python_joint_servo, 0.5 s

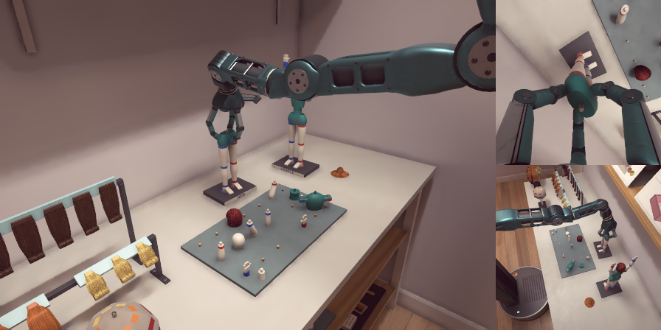R joints -2 71 26 -35 -75 -110, 735 -29 207, 11 4 -99, -46 89 -2, 39, tips 0 -27 151, 26 15 151, -24 14 150. Torso joints 637. Base. Camera -10 674 596, 61 -66 -44, -74 -67 -2
arm.servo_j([-0.041, 1.242, 0.461, -0.613, -1.310, -1.928])
arm.gripper.move(0.039)
arm.move_thumb(0.000, -0.027, 0.151)
arm.move_index(0.026, 0.015, 0.151)
arm.move_middle(-0.024, 0.014, 0.150)
torso.move(0.637)
base.move(0.000, 0.000, 0.000)

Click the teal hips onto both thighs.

arm.servo_j([-0.036, 1.227, 0.512, -0.597, -1.335, -1.951])
arm.gripper.move(0.025)
arm.move_thumb(0.001, -0.016, 0.147)
arm.move_index(0.006, 0.002, 0.142)
arm.move_middle(-0.007, 0.014, 0.146)
base.move(0.000, 0.000, 0.001)
